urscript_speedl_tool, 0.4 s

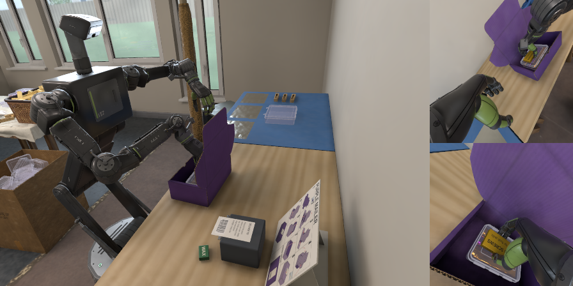R -85 590 919, 0 100 0, 92 0 -39, 38, tips 15 21 124, 24 74 125, 7 74 125, -10 43 56, -22 42 51. L -98 442 1196, 0 100 0, -67 0 75, 60, tips 15 -9 124, 21 -84 125, 4 -84 125, -12 -85 122, -27 -87 109. Base. Camera 658, -3 46 89, 100 8 0

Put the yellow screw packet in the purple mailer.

speedl(in_tool([0.000, 0.000, 0.007, 0.00, 0.00, 0.00]), a=5) # right
rq_move(150) # right
set_thumb([-0.007, -0.089, 0.029]) # right
set_index([0.007, 0.049, 0.010]) # right
set_middle([0.002, 0.052, 0.016]) # right
set_ring([0.000, 0.000, 0.000]) # right
set_little([0.000, 0.000, 0.000]) # right
speedl(in_tool([0.000, 0.000, 0.000, 0.00, 0.00, 0.00]), a=5) # left
rq_move(97) # left
set_thumb([0.000, 0.000, 0.000]) # left
set_index([0.000, 0.000, 0.000]) # left
set_middle([0.000, 0.000, 0.000]) # left
set_ring([0.000, 0.000, 0.000]) # left
set_little([0.000, 0.000, 0.000]) # left
set_base([0.000, 0.000, 0.000])
